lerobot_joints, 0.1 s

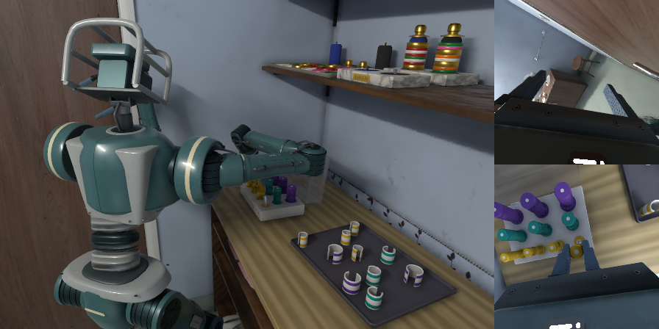R joints 88 54 -86 121 -112 105 116, 436 -273 161, 25 -34 -91, -80 -60 1, 23. L joints 67 -16 0 115 44 110 107, 243 330 451, -49 75 -44, 45 -22 -87, 110. Torso joints 347. Base. Camera -659 -573 667, 88 30 -36, 32 -95 1
{"right_j1.pos": 88.1, "right_j2.pos": 54.3, "right_j3.pos": -86.3, "right_j4.pos": 121.0, "right_j5.pos": -111.9, "right_j6.pos": 104.7, "right_j7.pos": 116.3, "right_grip.pos": 21, "left_j1.pos": 67.1, "left_j2.pos": -15.6, "left_j3.pos": -0.4, "left_j4.pos": 115.1, "left_j5.pos": 43.5, "left_j6.pos": 110.2, "left_j7.pos": 107.5, "left_grip.pos": 100, "t1.pos": 346.8, "forward.pos": 0.0, "left.pos": 0.0, "turn_left.pos": 0.0}

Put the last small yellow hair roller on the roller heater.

{"right_j1.pos": 86.9, "right_j2.pos": 55.8, "right_j3.pos": -87.0, "right_j4.pos": 119.6, "right_j5.pos": -113.8, "right_j6.pos": 102.4, "right_j7.pos": 114.0, "right_grip.pos": 17, "left_j1.pos": 67.1, "left_j2.pos": -15.6, "left_j3.pos": -0.4, "left_j4.pos": 115.1, "left_j5.pos": 43.5, "left_j6.pos": 110.2, "left_j7.pos": 107.5, "left_grip.pos": 100, "t1.pos": 346.8, "forward.pos": 0.0, "left.pos": 0.0, "turn_left.pos": 0.0}
